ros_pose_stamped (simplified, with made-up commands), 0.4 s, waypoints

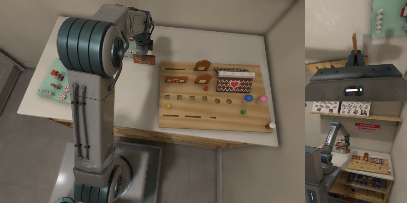R 611 -43 126, 0 0 -100, 100 2 0, 7. Base. Camera 144 -149 797, 34 5 -94, 13 -99 0
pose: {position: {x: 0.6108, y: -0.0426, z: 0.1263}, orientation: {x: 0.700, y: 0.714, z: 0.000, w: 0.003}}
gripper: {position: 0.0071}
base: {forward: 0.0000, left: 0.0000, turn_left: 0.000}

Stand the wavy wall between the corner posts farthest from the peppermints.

pose: {position: {x: 0.5919, y: 0.1216, z: 0.1509}, orientation: {x: 0.724, y: 0.690, z: 0.003, w: -0.002}}
gripper: {position: 0.0000}
